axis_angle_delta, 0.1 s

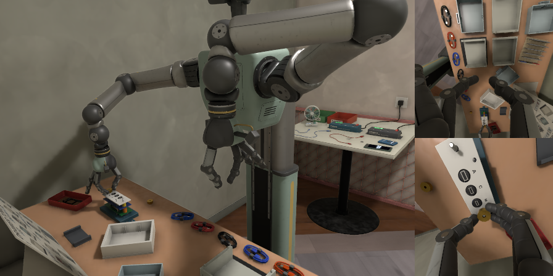R 479 -345 94, -1 -1 -100, 99 -16 -1, 20, tips 0 -19 145, 23 11 144, 0 19 147, -23 82 144. L 414 323 345, 1 1 -100, 100 0 1, 18, tips 0 18 145, 23 -103 129, 0 -17 147, -23 -103 129. Base. Camera 814 805 645, -57 -76 -30, -79 61 -5

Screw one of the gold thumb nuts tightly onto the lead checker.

right position: 0.1 0.1 0.0; rotation: 0.00 0.01 1.00 6.7; gripper: 2.2; thumb: 0.0 -0.2 0.0; index: 0.0 0.3 0.0; middle: 0.0 0.2 0.0; ring: 0.0 -0.1 0.0
left position: 0.0 0.0 0.0; rotation: -0.51 -0.86 0.07 0.1; gripper: 1.8; thumb: 0.0 0.0 0.0; index: 0.0 0.0 0.0; middle: 0.0 -0.1 0.0; ring: 0.0 0.0 0.0
base: 0.0 0.0 0.0
